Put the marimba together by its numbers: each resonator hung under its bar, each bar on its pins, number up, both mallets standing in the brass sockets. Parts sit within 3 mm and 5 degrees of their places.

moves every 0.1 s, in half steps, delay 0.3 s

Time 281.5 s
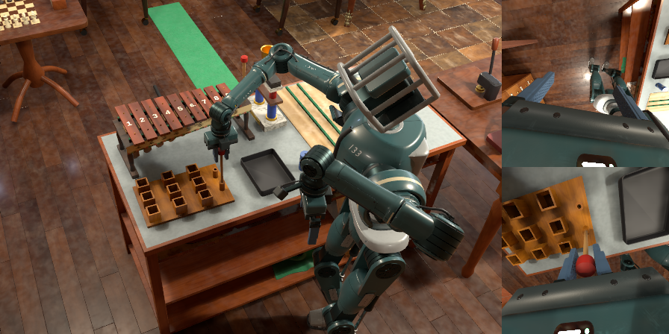C545 R484853604500600500593500538026e536776654 L544771465500600499491501600110e606731426

R500474500
R500444500
R500418500e509462505
R501406503
R503418514500502500500
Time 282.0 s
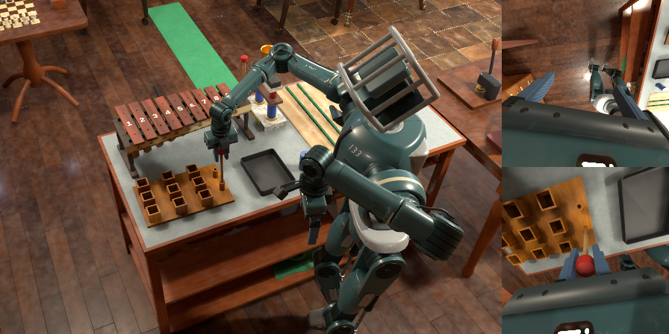C545 R484849604499600500593501538026e537773655 L544771465500600499491501600110e606731426

R504438529500504500500
R508452563501508498500
R510458596501512498500
R513460612500514500500
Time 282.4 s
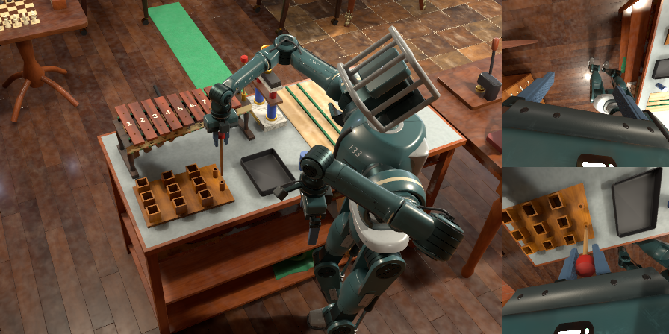C545 R484831606499600500593501537026e540767658 L544771465500600499491501600110e606731426

R513460616500514500500
R513460616500514500500
R512462614500514500500
R514462615501514498500
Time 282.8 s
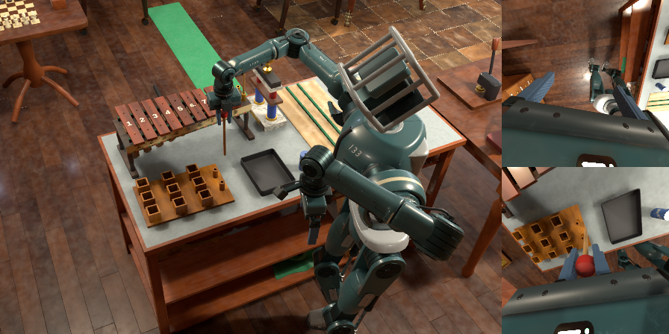C545 R487821627499600500596501528026e553767668 L544771465500600499491501600110e606731426

R513460616501514498500e539496517
R513462616502514501500
R514462615502514501500
R513462616501516498500
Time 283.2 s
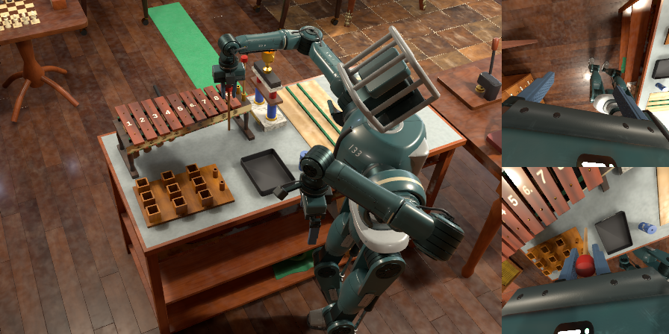C545 R490812653500600499598500517026e563768673 L544771465500600499491501600110e606731426

R512460616501514498500
R510462613502514501500
R511466611502514501500
R509478593502512501500
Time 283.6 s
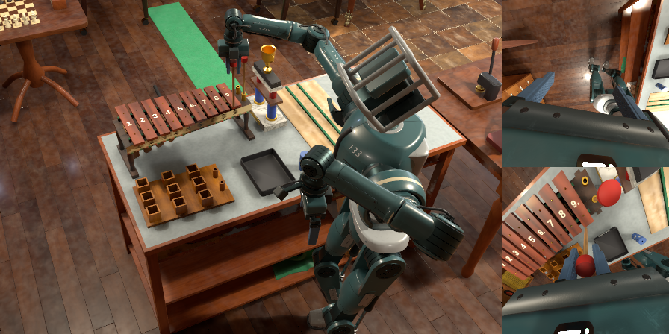C545 R493803679500600499600500506026e566767674 L544771465500600499491501600110e606731427

R506496569503508499500
R500516539504504500500
R499526515
R499518502
